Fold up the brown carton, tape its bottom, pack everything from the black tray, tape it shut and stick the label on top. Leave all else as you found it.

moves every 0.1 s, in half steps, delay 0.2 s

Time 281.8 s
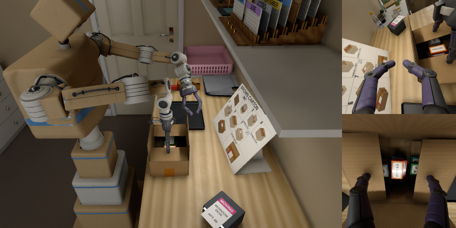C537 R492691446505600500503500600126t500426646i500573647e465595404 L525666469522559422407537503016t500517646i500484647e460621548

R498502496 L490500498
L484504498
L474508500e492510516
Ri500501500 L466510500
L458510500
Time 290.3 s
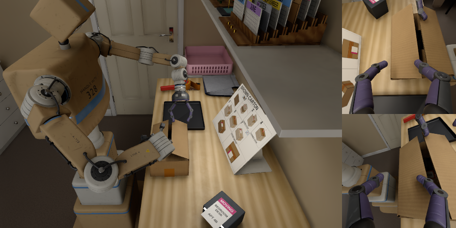C537 R475673433479554582591541497079t500457646i500552646e444629346 L510675473504576436400506501065t500546645i500465646e461618549

R548470536506516456500i500492500 L530532582484454470500t500490501
R558474542494516452500i500490500 L520546584484444468500t500493501
R556472544484516456500 L506544582482440472500
R544474538482512468500 L488540578482436478500
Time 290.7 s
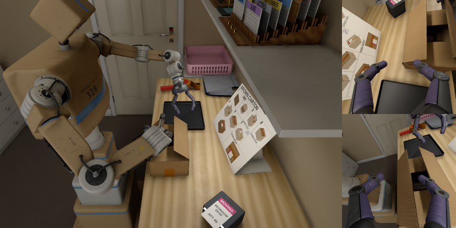C537 R482665439497552585597522491076t500456646i500549646e443630345 L517676489533568435406522475057t500538646i500465646e445631568

R528478528484508480500 L474534576480434484500
Ri500499500 L462526572476434490500
R502494502 L454522572472434492500
R498498498 L452522570470436492500e400536502
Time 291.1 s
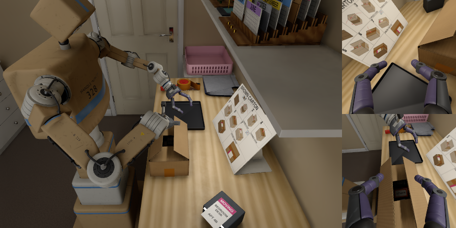C537 R491661446514561578598500483071t500456646i500544646e448628350 L515684506568554450430527434055t500536646i500465646e421642578

L450524572468438488500
L450526568470438482500
L450530566474436476500
L452530554482440472500
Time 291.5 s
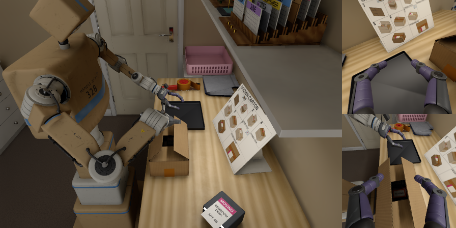C537 R491661446514561578598500482071t500456646i500544646e448628350 L506688521588541475468511406055t500536646i500465646e400650576

L452530542488442472500
L462522526494456478500
L472516514498470484500
L486508506500484492500
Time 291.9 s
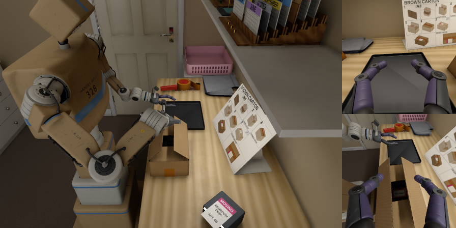C537 R491661446514561578598500482071t500456646i500544646e448628350 L497693533597523507507500400055t500536646i500465646e388662559

hold
hold
hold
hold
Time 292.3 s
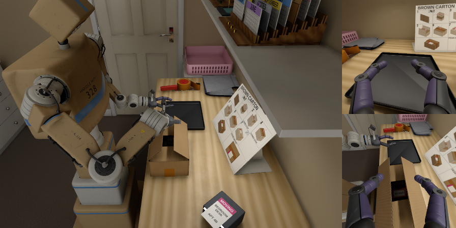C537 R491661446514561578598500482071t500456646i500544646e448628350 L495695534597518517517499401055t500536646i500465646e386664554

hold
R496498498 L502498502
hold
hold
hold
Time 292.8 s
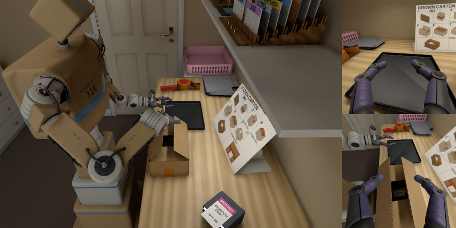C537 R491661445514561578598500482071t500456646i500544646e448628350 L495695534597518517517500401055t500536646i500465646e387664554

B500501500
B499506500
B498515500
B496525500
B494534500
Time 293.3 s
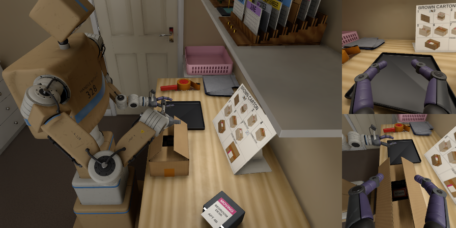C537 R491661446514561578598500482071t500456646i500544646e447628353 L495695536597518517517500401055t500536646i500465646e386664557

B493544500
B492550499
B491556499
B490561500
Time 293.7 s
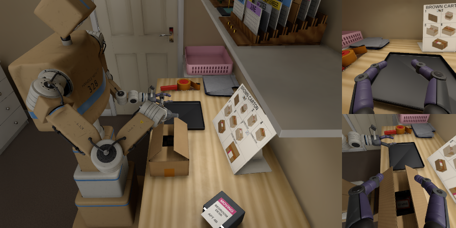C537 R488661463514561578598500482071t500456646i500544646e445628370 L492695552597518517517500401055t500536646i500465646e383664575

B490562500
B490563500
B490564500
B490562500
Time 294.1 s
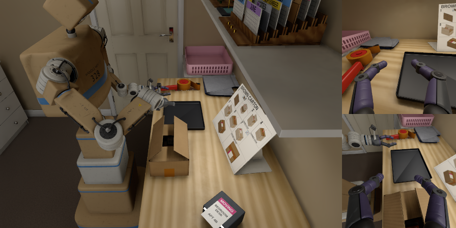C537 R484661488514561578598500482071t500456646i500544646e440628396 L489695577597518517517500401055t500536646i500465646e380664600

B491557499
B492550499
B493542500
B494534500
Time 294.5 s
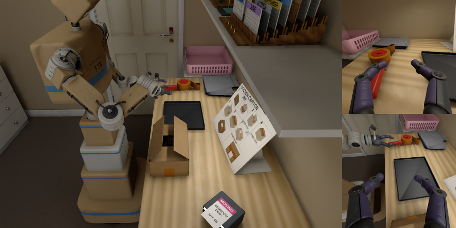C537 R481661514514561578598500482071t500456646i500544646e437628420 L485695602597518516517499401055t500536646i500465646e376664624

B496524500
B498514500
hold
hold
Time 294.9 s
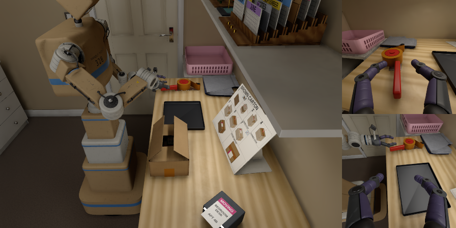C537 R479661526514561578598500482071t500456646i500544646e435628430 L483695615597518516517499401055t500536646i500465646e375664635

hold
hold
hold
L504510502500500498500t500499500i500501500
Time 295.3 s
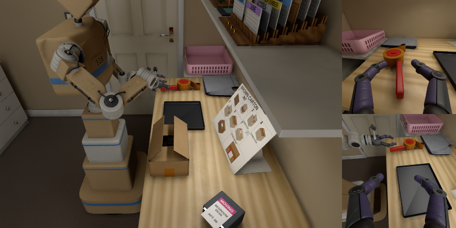C537 R479661526514561578598500482071t500456646i500544646e435628431 L483695615597518516517500401055t500536646i500465646e374664635

L512524500502500494500t500491498i500512498
L526546502502498490500t500495500i500504500
L536562504502498486500t500492498i500511498
L540564506502498486500t500501501i500498501
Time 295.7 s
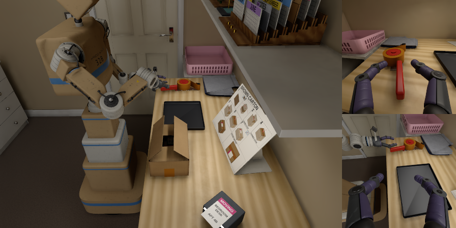C537 R479661526514561578598500482071t500456646i500544646e435628431 L485698615597515517517500401044t500531645i500470646e378665631

L538554506502498490500
L532536506
L526518504500500498500
L518506504500500500500
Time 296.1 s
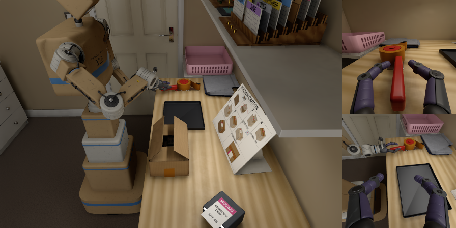C537 R479661526514561578598500482071t500456646i500544646e435628431 L494711616598505518518500402043t500531646i500471646e389668618

L510500504
hold
R498498500
hold
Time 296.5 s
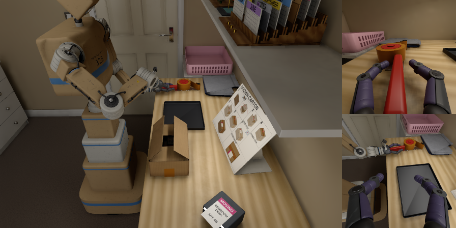C537 R479661526514561578598500482071t500456646i500544646e435628431 L497712617598505518518500402045t500531646i500470646e392668616

hold
hold
hold
L498496504
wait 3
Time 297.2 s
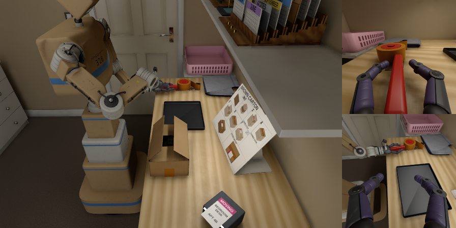C537 R479661526514561578598500482071t500456646i500544646e435628431 L497712617598505518518500402045t500531646i500470646e392668616

Lt500495500i500505500
hold
Lt500495500
Lt500495500i500504500
Lt500495500i500504500
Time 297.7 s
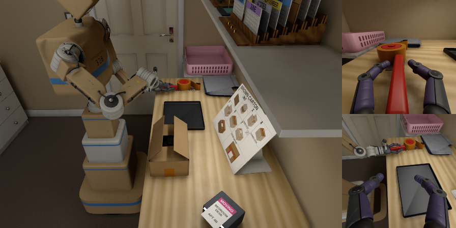C537 R479661526514561578598500482071t500456646i500544646e435628431 L497712617598505518518500402037t500527646i500474646e392668616

Lt500495500i500504500
Lt500495500i500504500
Lt500495500i500504500
Lt500495500i500504500
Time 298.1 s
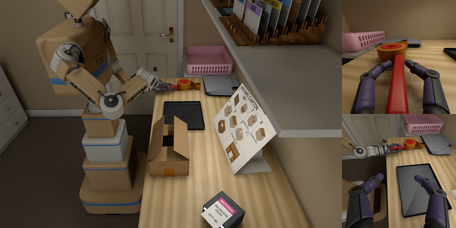C537 R479661526514561578598500482071t500456646i500544646e435628431 L497712617598505518518500402025t500520646i500478646e392668616

Lt500495500i500504500
Lt500500499i500501500
Lt500490496i500514495
Lt500480490i500529486
Lt500472485i500538478
hold
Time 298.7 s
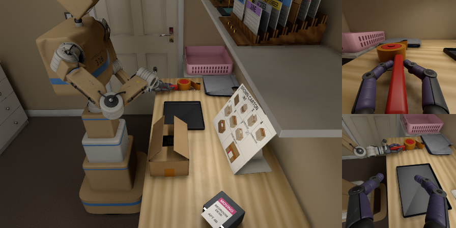C537 R479661526514561578598500482071t500456646i500544646e435628431 L497712617598505518518500402016t500515645i500483646e392668617

hold
L498490502508500504500
L500478502516500508500
L502462502526502514500
L504450502538504520500e494488564
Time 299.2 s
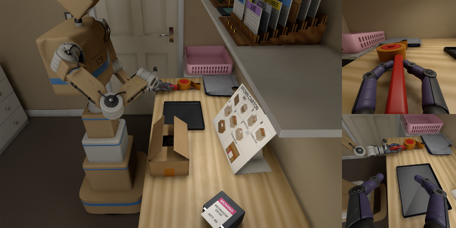C537 R479661526514561578598500482071t500456646i500544646e435628431 L497711618598507519518506402015t500515645i500483646e391668619

L504444504544506524500
L506442504546510524500
L508444506548516522500
L512446508548520520500
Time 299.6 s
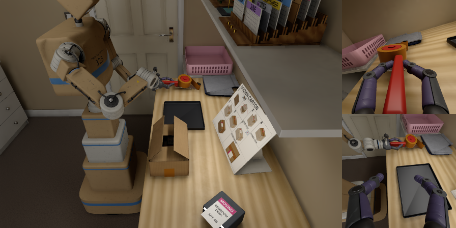C537 R479661526514561578598500482071t500456646i500544646e435628431 L499701618597519518510536407015t500515645i500483646e390664633

L514450508546522518500
L514452508546526516500
L514456508544528514500
L516458508542532512500e528448566
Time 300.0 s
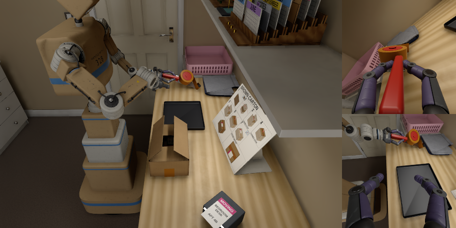C537 R479661526514561578598500482071t500456646i500544646e435628431 L502692619595528510489565425015t500515645i500483646e393658646

L518462506540534510500e530440564
L518464508540536510500e528438558
L518464506538538508500e526438552
L518466504536540506500
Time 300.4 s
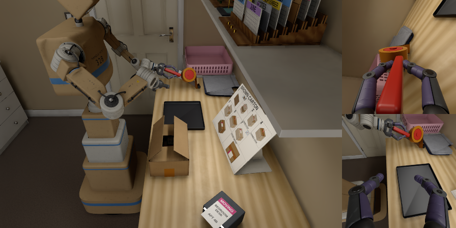C537 R479661526514561578598500482071t500456646i500544646e435628431 L506685621593536497467582453015t500515645i500483646e398646660

L518466502534542506500
L520466502534544506500
L522466502532544506500
L524464500528544504500
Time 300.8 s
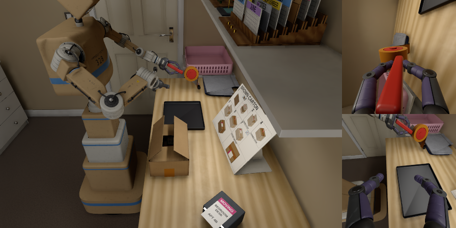C537 R479661526514561578598500482071t500456646i500544646e435628431 L510679621587545480453587488015t500515645i500483646e403633668

L528458500524546506500
L530452500520544508500
L538440506514538504500
L546436512508530500500t500475487i500538477
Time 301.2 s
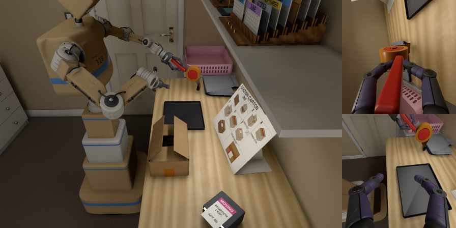C537 R479661526514561578598500482071t500456646i500544646e435628430 L515672621575554463449584520015t500514645i500483646e411624670

L564432522502524496500
L572438524498520494500
L562444510494524496500
L544448488494532502500
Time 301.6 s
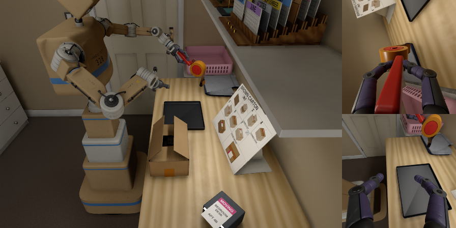C537 R479661526514561578598500482071t500456646i500544646e435628430 L528661625567555451455583532015t500515645i500483646e425618664

L516454468494536504500e593422419
L496460458496536504500e579424413
L482464456498536504500e563442408
L468462450500542504500e545462424
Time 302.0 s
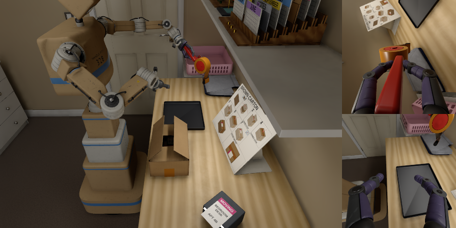C537 R479661526514561578598500482071t500456646i500544646e435628430 L533653620550555433461583539015t500515645i500483646e443603649

L450466442500550504500
L434476440500554504500
L426480440500556502500
L422482447502556498500
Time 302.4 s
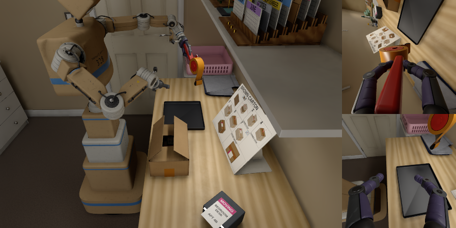C537 R479661526514561578598500482071t500456646i500544646e435628430 L524647609524557421474582551015t500515645i500483646e449596638

L418482451504554494500
L412478453506550490500
L404474455510546486500
L402466449514536484500
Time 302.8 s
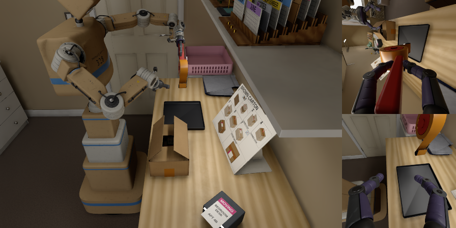C537 R479661526514561578598500482071t500456646i500544646e435628430 L508643599495561421499579561015t500515645i500483646e448588639

L404458441520524486500
L411450427524506490500
L421444417526490496500
L435444410524480500500
